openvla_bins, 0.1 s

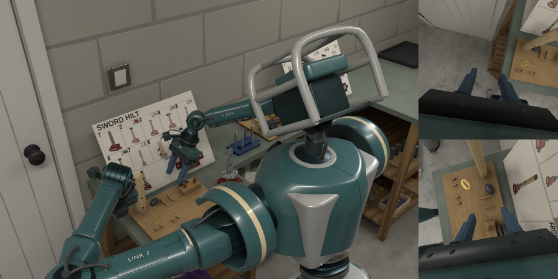R -120 123 1402, -37 90 24, -61 -43 66, 55. L -266 215 1117, -23 61 76, 78 -35 51, 48. Base. Camera 1791, -1 -84 -55

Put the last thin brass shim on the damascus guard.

123 132 124 128 139 136 127 128 128 128 128 128 128 111 128 128 128
